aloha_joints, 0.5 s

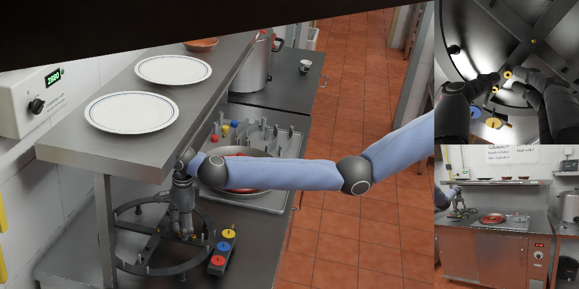R joints 46 8 -2 54 30 -103 51, 1001 -393 79, -2 -1 -100, 9 -100 0, 21, tips 0 -23 177, 15 21 178, -15 20 178. Torso joints 937. Base. Camera 1214 727 1070, -23 -83 -51, -97 23 5
[0.811, 0.141, -0.042, 0.948, 0.531, -1.804, 0.883, 0.14, 0.000, -0.023, 0.177, 0.015, 0.021, 0.178, -0.015, 0.020, 0.178, 0.937, 0.000, 0.000, 0.000]

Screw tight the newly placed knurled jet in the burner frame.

[0.926, 0.150, 0.038, 0.752, 0.285, -1.803, 0.633, 0.14, 0.000, -0.023, 0.177, 0.015, 0.022, 0.178, -0.015, 0.021, 0.178, 0.936, 0.000, 0.000, 0.000]
